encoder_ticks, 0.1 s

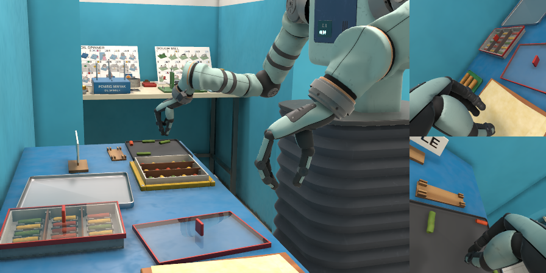R joints 4 38 -12 113 37 -105 98, 410 -373 864, 0 0 -100, 73 -68 0, 0, tips 13 33 105, 14 44 106, 5 36 62. L joints 14 102 -41 117 71 -27 42, 388 430 963, 0 0 -100, -98 17 0, 22, tips 13 -22 105, 17 -56 106, 3 -57 105. Torso joints 326. Base. Camera 673 1021 1166, -26 -94 -22, -96 26 2
2096,2476,1911,3332,2467,855,3165,0,13,33,105,14,44,106,5,36,62,2208,3213,1577,3374,2855,1744,2521,22,13,-22,105,17,-56,106,3,-57,105,326,0,0,2048

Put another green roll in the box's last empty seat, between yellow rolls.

2093,2480,1914,3331,2469,861,3163,0,13,34,104,14,43,105,6,37,62,2208,3212,1577,3373,2856,1743,2520,22,13,-22,105,17,-56,106,3,-57,105,326,0,0,2048
